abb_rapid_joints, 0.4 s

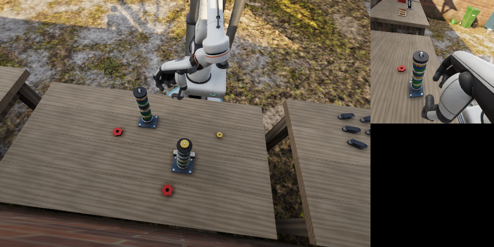R joints -6 -17 121 -74 103 107, 436 -134 235, 31 -18 -93, -47 -88 1, 25, tips 23 34 155, 24 99 156, 9 62 106, -14 57 94, -30 55 85. Torso joints 357. Base. Camera 922 -24 853, -49 -2 -87, -11 99 4
MoveAbsJ [-6.3,-16.5,121.4,-73.8,102.8,107.1], vmax, fine, tool0;
g_MoveTo 25.4;
Set_thumb [23.4,33.7,155.0];
Set_index [23.5,99.2,156.4];
Set_middle [9.1,61.7,105.8];
Set_ring [-14.0,57.2,94.1];
Set_little [-30.2,55.3,85.0];
Set_torso [357.5];
Set_base [0.0,0.0,0.0];

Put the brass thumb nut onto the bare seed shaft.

MoveAbsJ [-16.0,-10.1,121.8,-68.2,101.4,107.1], vmax, fine, tool0;
g_MoveTo 20.1;
Set_thumb [23.7,36.7,154.5];
Set_index [23.5,95.9,156.1];
Set_middle [8.6,61.7,105.7];
Set_ring [-14.1,57.1,93.7];
Set_little [-29.8,55.4,84.5];
Set_base [0.0,0.1,0.0];
